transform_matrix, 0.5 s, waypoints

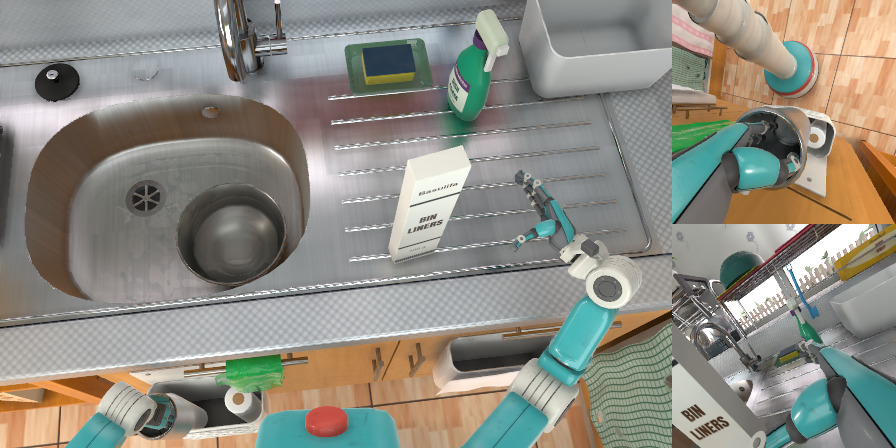R 420 -293 892, 29 95 -7, 96 -30 0, 63, tips 10 -25 70, 14 87 70, 2 88 71, -8 88 69, -21 83 54. L 242 300 603, 30 55 -78, 26 74 62, 46, tips 14 -32 78, 15 -82 76, 4 -94 74, -9 -86 74, -14 -25 36. Camera 102 -11 1676, 38 -4 -92, -11 -99 0
right matrix: 0.024 0.955 0.295 0.420 0.067 -0.296 0.953 -0.293 0.997 -0.003 -0.072 0.892; gripper: 0.063; thumb: 0.010 -0.025 0.070; index: 0.014 0.087 0.070; middle: 0.002 0.088 0.071; ring: -0.008 0.088 0.069; little: -0.021 0.083 0.054
left matrix: -0.918 0.263 0.296 0.242 0.389 0.738 0.552 0.300 -0.073 0.622 -0.780 0.603; gripper: 0.046; thumb: 0.014 -0.032 0.078; index: 0.015 -0.082 0.076; middle: 0.004 -0.094 0.074; ring: -0.009 -0.086 0.074; little: -0.014 -0.025 0.036

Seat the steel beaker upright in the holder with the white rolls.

right matrix: 0.022 0.955 0.296 0.418 0.068 -0.297 0.953 -0.292 0.997 -0.001 -0.071 0.887; middle: 0.003 0.087 0.072; little: -0.021 0.084 0.054
left matrix: -0.916 0.263 0.303 0.242 0.393 0.739 0.548 0.300 -0.080 0.621 -0.780 0.598; gripper: 0.063; thumb: 0.031 0.016 0.076; index: 0.015 -0.081 0.076; middle: 0.003 -0.101 0.067; ring: -0.015 -0.095 0.064
